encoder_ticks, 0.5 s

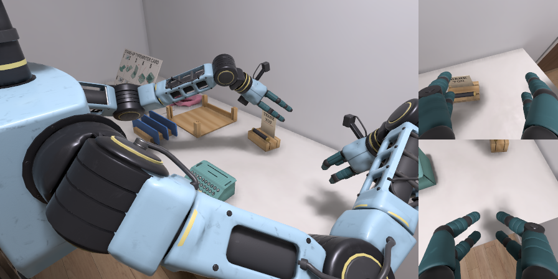R joints 44 48 -19 77 79 -94 33, 567 -340 145, 24 47 -85, 91 -41 3, 25, tips 19 -20 131, 19 20 131, -19 20 131, -19 -21 131. L joints 64 -1 -51 68 26 -64 116, 681 -80 210, 71 -34 -61, -44 -90 0, 112, tips 19 66 131, 19 -66 131, -19 -66 131, -19 66 131. Torso joints 667. Base. Camera 8 -441 528, 61 60 -52, 69 -72 -2
2554,2590,1836,2922,2945,975,2420,25,19,-20,131,19,20,131,-19,20,131,-19,-21,131,2777,2039,1470,2823,2344,1320,3372,112,19,66,131,19,-66,131,-19,-66,131,-19,66,131,667,0,0,2048

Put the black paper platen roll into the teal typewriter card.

2544,2598,1843,2936,2951,975,2423,24,19,-20,131,19,20,131,-19,20,131,-19,-21,131,2775,2042,1468,2837,2340,1312,3379,112,19,66,131,19,-66,131,-19,-66,131,-19,66,131,667,84,6,2105
